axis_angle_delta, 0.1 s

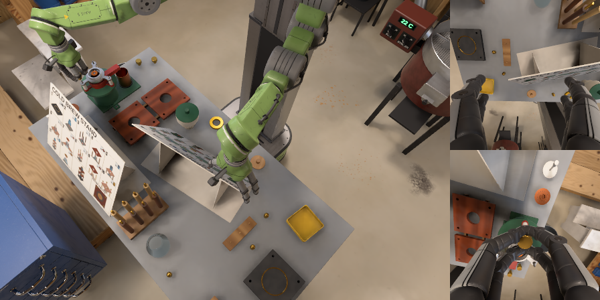R 602 -385 204, -1 0 -100, 30 -95 0, 0, tips 19 -3 146, 18 5 147, -18 4 145, -18 -5 145. L 503 331 313, 0 0 -100, 0 -100 0, 126, tips 18 74 147, 18 -74 147, -18 -74 147, -18 74 147. Base. Camera 762 532 1188, -31 -29 -90, -72 70 3

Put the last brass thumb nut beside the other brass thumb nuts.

right position: -1.0 -0.3 0.2; rotation: -0.04 -0.04 -1.00 7.4; gripper: 0.0; thumb: -0.1 3.6 -2.9; index: 0.0 -5.0 -4.8; middle: 0.0 -4.6 -4.4; ring: 0.0 4.7 -4.4
left position: 0.0 0.0 0.0
base: 0.0 0.0 0.0
